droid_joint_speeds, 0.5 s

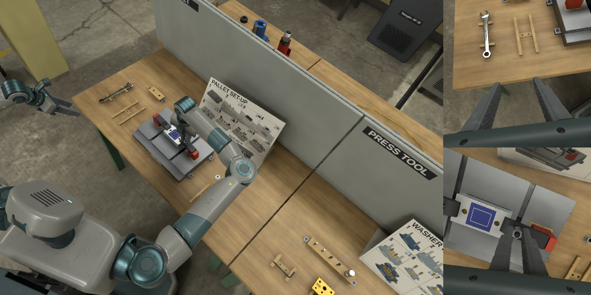R joints 89 26 -82 92 -91 97 78, 642 -101 116, 1 1 -100, -20 -98 -1, 16. L joints 60 81 -45 123 -94 74 16, 554 416 181, 48 -22 -85, -42 -91 0, 60. Torso joints 682. Base. Camera 25 -387 1239, 50 9 -86, 34 -93 10

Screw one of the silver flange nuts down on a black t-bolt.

[-0.01, 0.00, 0.01, 0.00, -0.01, 0.01, 0.73, 1.00, 0.00, 0.00, 0.00, 0.00, 0.00, 0.00, 0.00, 0.53, 0.000, 0.000, 0.000, 0.000]
